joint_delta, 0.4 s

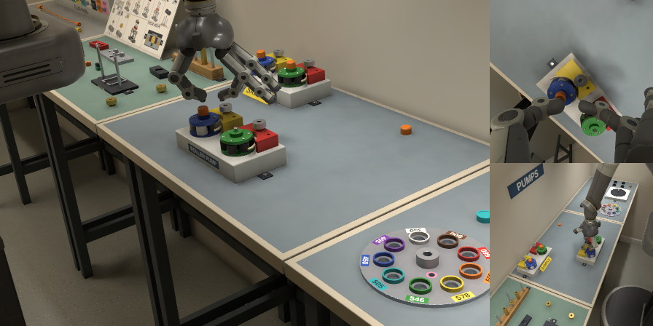R joints -27 35 -20 131 31 22 13, 445 59 109, 0 0 -100, 73 -68 0, 22, tips 0 -23 158, 30 124 157, 0 22 160, -30 123 159. Torso joints 925. Base. Camera -175 -1113 602, 45 78 -44, 84 -54 -10

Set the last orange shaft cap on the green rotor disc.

R517590398350520642662502t500499500i500500500m500501500r500502498 B500500500
